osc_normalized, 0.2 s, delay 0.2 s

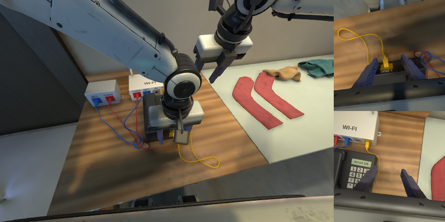R 499 -161 169, 34 5 -94, 14 -99 0, 70. L 332 -39 50, 5 1 -100, -10 99 0, 70. Base. Head -4 50. Camera 147 -6 424, 64 -5 -77, -7 -100 0

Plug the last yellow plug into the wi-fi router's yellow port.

[0.000, 0.000, 0.000, 0.000, 0.000, 0.000, -0.10, -0.020, 0.110, 0.238, 0.000, 0.000, 0.000, -0.09, 0.000, 0.000, 0.000, 0.000, 0.000]
